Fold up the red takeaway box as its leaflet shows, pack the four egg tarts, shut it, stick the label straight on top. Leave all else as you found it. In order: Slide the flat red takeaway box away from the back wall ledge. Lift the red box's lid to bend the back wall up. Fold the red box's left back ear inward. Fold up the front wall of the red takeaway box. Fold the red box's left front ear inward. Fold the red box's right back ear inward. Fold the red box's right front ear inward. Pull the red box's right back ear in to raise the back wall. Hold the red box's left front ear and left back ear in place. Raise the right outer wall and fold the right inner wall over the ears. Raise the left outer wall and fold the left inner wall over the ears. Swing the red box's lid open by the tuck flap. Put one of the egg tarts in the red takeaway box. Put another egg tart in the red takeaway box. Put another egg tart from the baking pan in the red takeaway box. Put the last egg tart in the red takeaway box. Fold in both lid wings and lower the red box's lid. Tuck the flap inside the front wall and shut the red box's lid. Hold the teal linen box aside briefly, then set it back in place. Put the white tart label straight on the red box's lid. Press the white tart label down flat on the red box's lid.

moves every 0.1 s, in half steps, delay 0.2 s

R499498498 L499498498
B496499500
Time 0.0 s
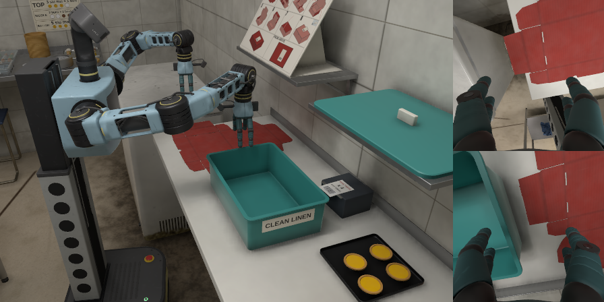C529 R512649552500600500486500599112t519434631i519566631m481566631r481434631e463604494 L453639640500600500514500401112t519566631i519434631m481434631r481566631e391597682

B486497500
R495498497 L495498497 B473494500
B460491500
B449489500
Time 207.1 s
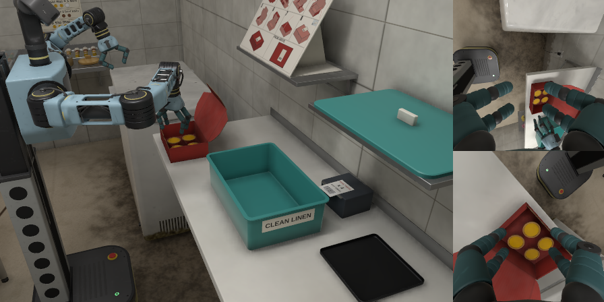C529 R448651574497600509404495527067t519458631i519542631m481542631r481458631e436601492 L380616653534594498588469536041t519528613i519471613m481471613r481528613e297598677

R516470411508424494500
R515474421508434494500
R512480435505446495500
R506486458505464497500
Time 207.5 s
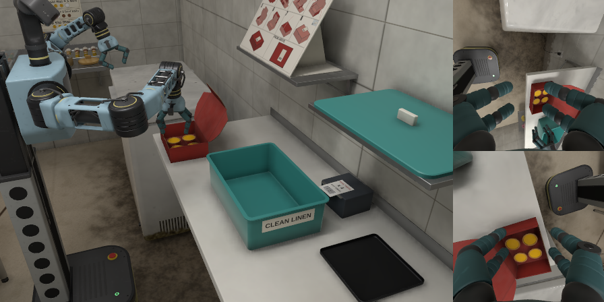C529 R451646560496599512401498486067t519458631i519542631m481542631r481458631e432600479 L380616653534594498588469536041t519528613i519471613m481471613r481528613e297599677

R503492478
R500496490500492500500
hold
R499500498
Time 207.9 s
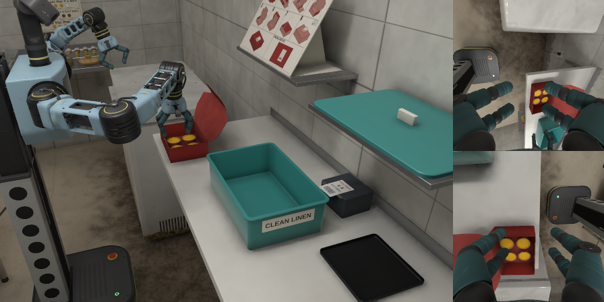C529 R453644553495599514406500467067t519458631i519542631m481542631r481458631e430600474 L380616653534594498588469536041t519528613i519471613m481471613r481528613e297599677

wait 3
Rt500498501i500502501m500502501r500498501
Rt500492502i500508502m500508502r500492502
Rt500484502i500516502m500516502r500484502
Rt500481500i500520500m500520500r500480500
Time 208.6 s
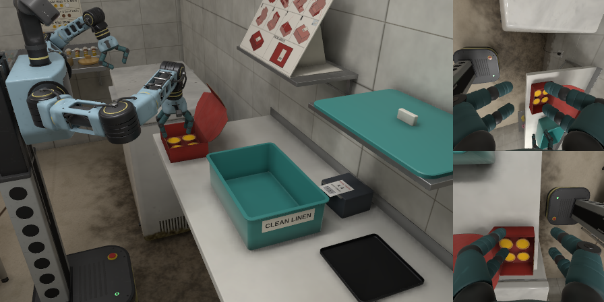C529 R453644553495599513406500466070t519457631i519543631m481543631r481457631e430600474 L380616653534594498588469536041t519528613i519471613m481471613r481528613e297599677

Rt500484498i500517498m500517498r500483498
Ri500510498m500510498r500490498
hold
Rt500499500
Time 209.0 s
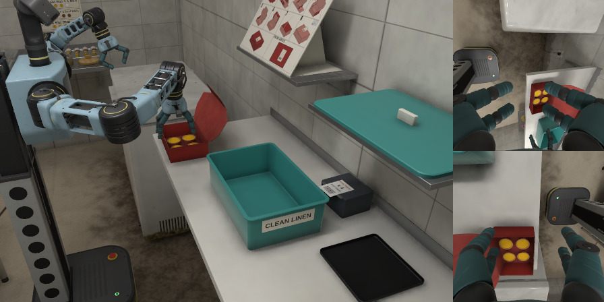C529 R453644553495599513406500466111t519436631i519563632m481563632r481437632e430600474 L380616653534594498588469536041t519528613i519471613m481471613r481528613e297599677

hold
R510502502502502499500t500513500i500488500m500488500r500512500 L511504499498498500500t500499499i500502499m500503499r500498499
R533508508506508500500t500512500 L536516497496494501500t500493497i500511496m500511496r500489496
R563516514513514499500t500511500i500489500m500489500r500511500 L569530497492490500500t500498499i500503499m500503499r500497499
R592524521520522501500t500511500i500489500m500489500r500510500 L599544498487486501500t500493496i500511494m500511494r500489494
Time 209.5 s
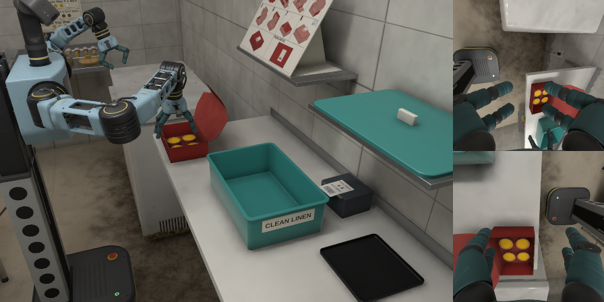C529 R453644553495599514406500467103t519441632i519560632m481560632r481440632e430601475 L381616653534594498588469537039t519528612i519472613m481473612r481527612e299599678

R611530526525526500500t500511497i500489498m500489498r500511498e512516526 L620552497485484501500t500502499i500497499m500497499r500504499
R621532528527528500500t500511493i500489494m500489494r500511495e514520534 L631558495485482501500m500496500r500504500
R623532528527528500500t500515485i500488487m500487487r500512488e515520541 L633560494485482501500
R617532525527528500500t500515484i500484483m500484483r500516483e517524548 L633562494485480501500r500503501
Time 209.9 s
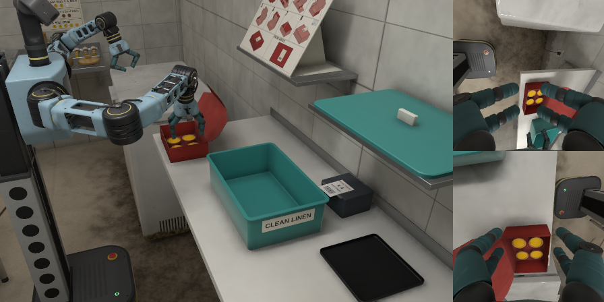C529 R467648557496597524403502478075t519455630i519546631m481546631r481454631e432603479 L396623653533594494585473545029t518524609i519479609m481479609r481521609e314600683

R614530524525526500500t500512487i500486486m500486486r500514485e514522551 L635562494485480501500
R608528523524526502500t500504495i500490490m500490490r500510489e518522562 L635562494485480502500
R594524521522522501500t500502497i500496496m500497496r500504496e514516559 L637562495485480502500
R576520517518518502500t500501498i500498497m500498497r500502497e509518556 L637562495485480502500
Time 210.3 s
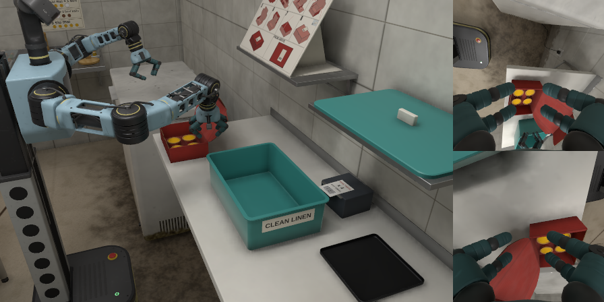C529 R486653562499593537400502492041t519473613i519529614m481529614r481471615e435607487 L417633653532594489581479555035t518526610i519475610m481475610r481525610e334605684

R553514511513514499500t500502499i500497499m500498499r500503499e510510544 L635562494485480501500
R530506505t500507496i500490495m500490495r500510495e504506526 L635560496485480501500
R512502503t500503499i500497499m500496499r500503499 L633558496485480501500
R502500500502502499500t500498500i500503500m500502500r500498500 L630558497485482502500
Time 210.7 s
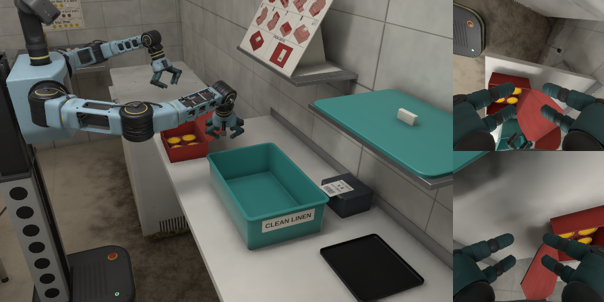C529 R498656565501589545400500501035t519474611i519525611m481525611r481475611e436609494 L439642652531594484575487565035t518526610i519475610m481475610r481526610e352610679

L616552496487484501500
Ri500504501 L594542496489486501500
L563528497
Rr500499500 L533514498
